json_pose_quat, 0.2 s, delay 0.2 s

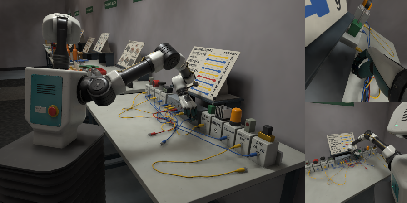R 441 -543 52, 6 -10 -99, -82 -57 0, 9, tips 13 33 125, 23 57 126, 6 57 126, -10 43 56, -22 42 51. Base. Camera -811 -595 522, 93 21 -29, 23 -97 3
{"arm": {"position": [0.441, -0.543, 0.052], "rotation": [0.028, 0.884, -0.464, 0.051], "gripper": 0.009, "thumb": [0.013, 0.033, 0.125], "index": [0.023, 0.057, 0.126], "middle": [0.006, 0.057, 0.126], "ring": [-0.010, 0.043, 0.056], "little": [-0.022, 0.042, 0.051]}, "base": [0.000, 0.000, 0.000]}

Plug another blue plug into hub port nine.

{"arm": {"position": [0.443, -0.547, 0.052], "rotation": [0.028, 0.883, -0.465, 0.053], "gripper": 0.000, "thumb": [0.020, 0.061, 0.114], "index": [0.021, 0.043, 0.119], "middle": [0.005, 0.043, 0.119]}}
